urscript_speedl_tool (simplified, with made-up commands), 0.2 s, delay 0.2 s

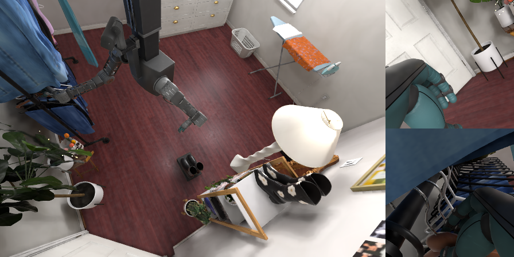R -980 1198 760, -86 44 -26, -31 -3 95, 13, tips 12 31 124, 24 60 126, 4 59 125, -10 43 56. L 143 1508 684, -25 93 -28, 61 38 70, 32, tips 15 -23 124, 24 -71 125, 6 -71 126, -10 -40 66. Base. Camera 2167, 16 89 42, 98 -17 0

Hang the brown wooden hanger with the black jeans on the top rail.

right: speedl(in_tool([-0.009, 0.003, -0.092, 0.00, 0.02, -0.01]), a=5)
right: rq_move(254)
right: set_thumb([0.000, 0.000, 0.000])
right: set_index([0.000, 0.000, 0.000])
right: set_middle([0.000, 0.000, 0.000])
right: set_ring([0.000, 0.000, 0.000])
left: speedl(in_tool([0.000, 0.000, 0.000, 0.00, 0.00, 0.00]), a=5)
left: rq_move(169)
left: set_thumb([0.000, 0.000, 0.000])
left: set_index([0.000, 0.000, 0.000])
left: set_middle([0.000, 0.000, 0.000])
left: set_ring([0.000, 0.000, 0.000])
set_base([0.000, 0.000, 0.00])
